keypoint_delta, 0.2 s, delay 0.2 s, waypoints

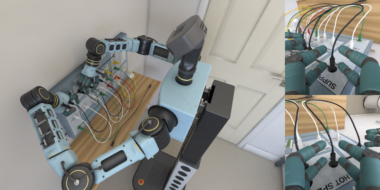R -248 629 604, -26 89 -36, -41 -44 -80, 21, tips 19 -19 131, 19 18 131, -19 19 131, -19 -18 131. L -297 631 507, 20 81 55, -37 58 -72, 19, tips 19 18 131, 19 -18 131, -19 -18 131, -19 18 131. Base. Camera 1016, 3 74 68, 100 -5 0

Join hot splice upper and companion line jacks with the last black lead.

R562494556507505514489504514t500500500i500500499m500501500r500500500 L547471507484511478469513496t500501500i500499499m500500499r500500500 B500500500
